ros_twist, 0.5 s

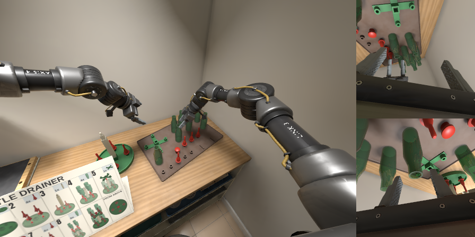R 708 -122 178, 10 49 -87, -98 21 0, 56. L 674 103 315, 44 -37 -82, 90 17 40, 110. Base. Head -9 40. Camera 134 -13 712, 75 -12 -65, -15 -99 0

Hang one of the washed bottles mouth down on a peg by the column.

right_twist: {linear: {x: 0.007, y: 0.031, z: -0.055}, angular: {x: 0.00, y: -0.02, z: 0.00}}
right_gripper: {position: 0.056}
left_twist: {linear: {x: 0.000, y: 0.000, z: 0.000}, angular: {x: 0.00, y: 0.00, z: 0.00}}
left_gripper: {position: 0.110}
cmd_vel: {linear: {x: 0.000, y: 0.000}, angular: {z: 0.000}}
head: {pan: 0.00, tilt: 0.00}
